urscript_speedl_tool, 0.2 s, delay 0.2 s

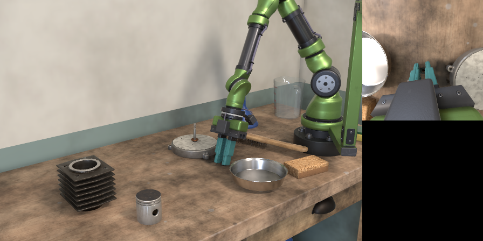R 112 491 1139, -22 94 -26, -77 0 64, 17. Camera 509, -1 31 95, 100 2 0

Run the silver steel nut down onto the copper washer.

speedl(in_tool([0.031, 0.076, -0.110, -0.22, 0.01, 0.58]), a=5)
rq_move(254)
